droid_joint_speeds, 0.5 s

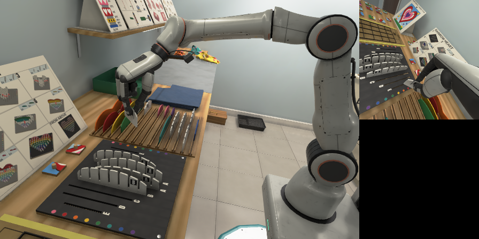R joints 10 15 87 21 66 -88, 690 30 975, 6 5 -100, 72 69 8, 0, tips 22 56 176, 24 75 178, 9 64 89, -14 61 80, -31 59 73. Torso joints 354. Base. Camera 407 641 1302, 17 -87 -46, -96 -25 12

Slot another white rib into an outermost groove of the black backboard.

[-0.35, 0.17, -0.24, -0.07, 0.30, -0.28, 1.00, 0.000, 0.000, 0.000, 0.000, 0.000, 0.000, 0.000, 0.000, 0.000, 0.000, 0.000, 0.000, 0.000, 0.000, 0.000, 0.000, 0.000, 0.000, 0.000]
